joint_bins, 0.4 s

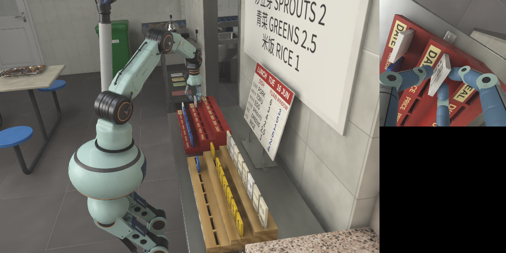R joints -52 46 71 -8 58 55, 370 488 110, 1 1 -100, 100 0 1, 23, tips 0 -24 147, 15 9 146, -15 9 146. Torso joints 265. Base. Camera 170 -1198 815, 8 88 -46, 99 -12 -6

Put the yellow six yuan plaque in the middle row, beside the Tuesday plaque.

136 99 157 129 127 120 52 128 132 129 129 128 129 127 128 129 128 128 128 128
